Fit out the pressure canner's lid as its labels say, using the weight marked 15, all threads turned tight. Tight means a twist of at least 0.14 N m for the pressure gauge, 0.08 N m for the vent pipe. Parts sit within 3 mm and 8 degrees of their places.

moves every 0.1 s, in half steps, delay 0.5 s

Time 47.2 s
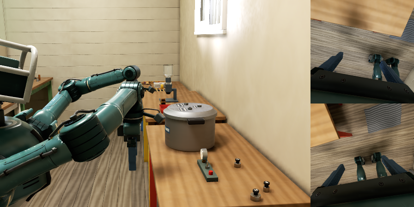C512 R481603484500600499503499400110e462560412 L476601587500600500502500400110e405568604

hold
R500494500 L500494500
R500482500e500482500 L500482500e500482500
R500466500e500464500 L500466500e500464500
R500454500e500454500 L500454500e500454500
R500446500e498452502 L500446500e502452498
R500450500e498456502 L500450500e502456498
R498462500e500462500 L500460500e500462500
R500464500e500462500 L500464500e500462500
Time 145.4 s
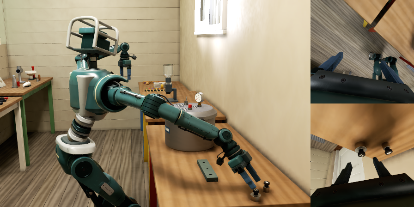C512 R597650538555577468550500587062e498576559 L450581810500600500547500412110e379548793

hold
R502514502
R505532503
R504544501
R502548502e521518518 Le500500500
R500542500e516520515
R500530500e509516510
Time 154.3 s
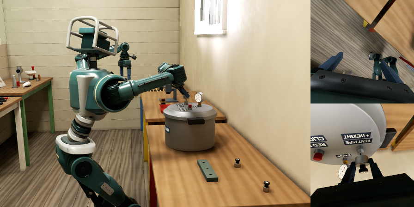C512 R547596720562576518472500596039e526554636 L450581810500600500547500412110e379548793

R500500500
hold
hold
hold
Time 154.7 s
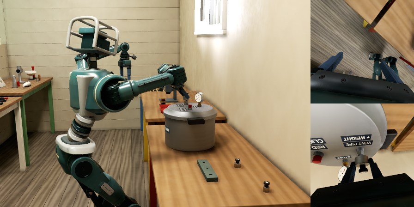C512 R547598720562576519472500596039e526555636 L450581810500600500547500412110e379548793

hold
hold
R500500500500500500517
hold
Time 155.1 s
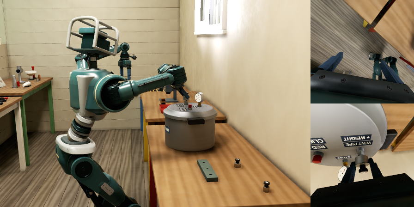C512 R547598720562576519472500596039e526555636 L450581810500600500547500412110e379548793

hold
hold
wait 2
R500486500
R500466498
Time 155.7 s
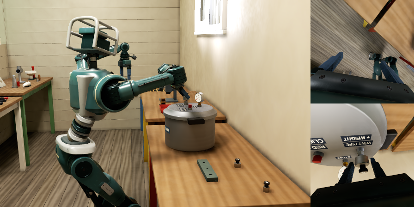C512 R547598720562576518472500596049e526555636 L450581810500600500547500412110e379548793

R495442497
R492426492500500500540
R481424480500500500540
R467430464500500500540
R454444451498500500540
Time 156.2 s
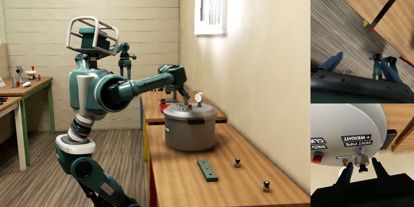C512 R547597720562576518472500596056e526555636 L450581810500600500547500412110e379548793

R448462444498502500536
R451478448
R459488454500500500500
R472496465
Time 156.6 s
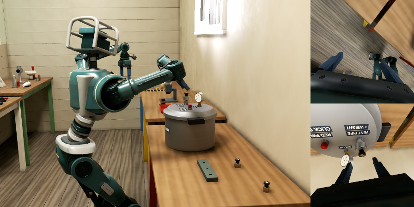C512 R546584719562576519471500596060e525548634 L450581810500600500547500412110e379548793

R481500480
R490500490
hold
hold
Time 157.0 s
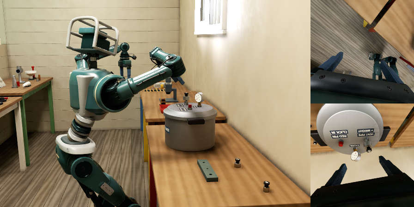C512 R534573707562576518472500596101e523543627 L450581810500600500547500412110e379548793

hold
hold
hold
hold
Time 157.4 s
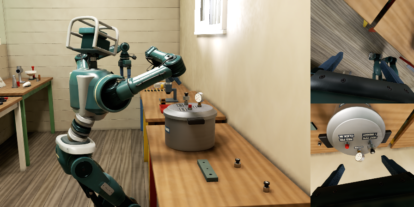C512 R530573702562576518472500596110e523543623 L450581810500600500547500412110e379548793

hold
hold
hold
hold
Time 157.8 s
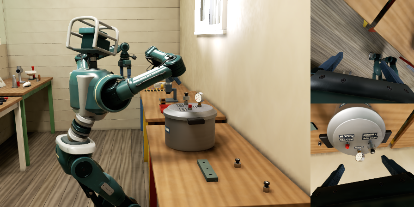C512 R530573702562576518472500596110e523543623 L450581810500600500547500412110e379548793

hold
hold
hold
hold
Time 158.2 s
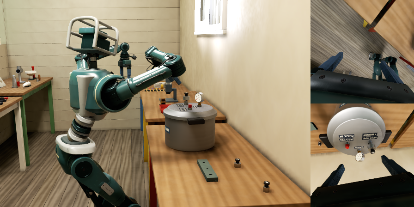C512 R530573702562576518472500596110e523543623 L450581810500600500547500412110e379548793

done
